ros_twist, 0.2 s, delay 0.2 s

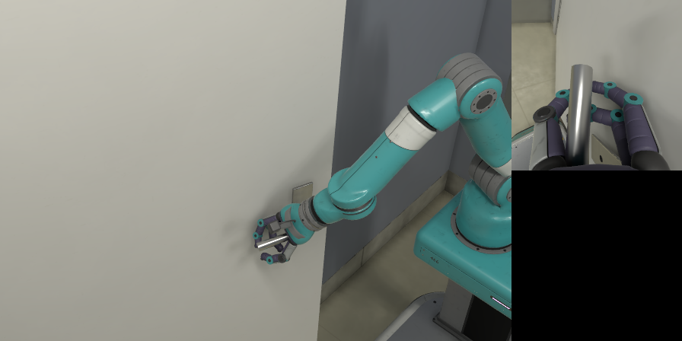R 466 -254 986, 39 -58 -72, -29 -82 50, 0, tips 0 -26 122, 10 -2 117, -10 -24 88. Camera 1208 439 2224, -51 -48 -72, -69 73 0

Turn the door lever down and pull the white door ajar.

twist: {linear: {x: -0.006, y: 0.043, z: 0.031}, angular: {x: 0.00, y: 0.00, z: -0.02}}
gripper: {position: 0.017}
thumb: {thumb_x: 0.000, thumb_y: 0.075, thumb_z: -0.005}
index: {index_x: 0.000, index_y: 0.022, index_z: -0.005}
middle: {middle_x: 0.000, middle_y: 0.004, middle_z: -0.013}
